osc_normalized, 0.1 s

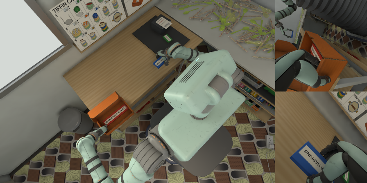R 426 -230 882, -5 0 -100, 100 1 -5, 53, tips 13 6 105, 18 71 105, 3 71 105. L 353 376 807, 37 0 -93, 4 100 1, 9, tips 13 -25 105, 18 -47 106, 4 -47 106. Base. Camera 68 208 1764, 32 -17 -93, -66 -74 -9

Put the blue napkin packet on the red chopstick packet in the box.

[0.000, 0.000, 0.000, 0.000, 0.000, 0.000, 0.06, 0.000, 0.000, 0.000, 0.000, 0.000, 0.000, 0.000, 0.000, 0.000, 0.000, 0.000, 0.000, 0.000, 0.000, 0.000, 0.87, -0.001, -0.023, -0.002, 0.001, 0.018, -0.003, 0.000, 0.000, 0.000, 0.000, 0.000, 0.000]
